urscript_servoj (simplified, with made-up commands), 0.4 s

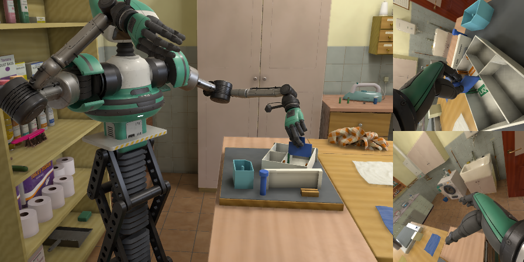R joints 83 61 -37 125 -124 91 -54, 474 -209 552, 71 59 -40, 61 -79 -8, 96, tips 15 -12 123, 21 106 124, 4 106 125, -13 107 122, -28 104 102. L joints 19 63 -10 85 98 -65 -91, 514 417 135, 47 8 -88, -24 97 -4, 0, tips 15 -39 124, 23 -54 126, 6 -54 125, -10 -43 56, -22 -42 51. Torso joints 436. Base. Camera 1097 -861 596, -63 72 -29, 76 66 -1
right: servoj([1.4535, 1.0724, -0.6408, 2.1780, -2.1638, 1.5852, -0.9338])
right: rq_move(0)
right: set_thumb([0.015, -0.012, 0.123])
right: set_index([0.021, 0.106, 0.124])
right: set_middle([0.004, 0.106, 0.125])
right: set_ring([-0.013, 0.107, 0.122])
right: set_little([-0.028, 0.104, 0.102])
left: servoj([0.3290, 1.0933, -0.1677, 1.4804, 1.7092, -1.1316, -1.5895])
left: rq_move(255)
left: set_thumb([0.015, -0.039, 0.124])
left: set_index([0.023, -0.054, 0.126])
left: set_middle([0.006, -0.054, 0.125])
left: set_ring([-0.010, -0.043, 0.056])
left: set_little([-0.022, -0.042, 0.051])
set_torso([0.436])
set_base([0.000, 0.000, 0.0000])

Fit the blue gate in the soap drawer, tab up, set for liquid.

left: servoj([0.3231, 1.0845, -0.1706, 1.4728, 1.7052, -1.1234, -1.6007])
left: set_thumb([0.017, -0.051, 0.120])
left: set_index([0.022, -0.048, 0.123])
left: set_middle([0.006, -0.051, 0.123])
left: set_little([-0.021, -0.041, 0.052])
set_base([0.000, 0.000, -0.0005])
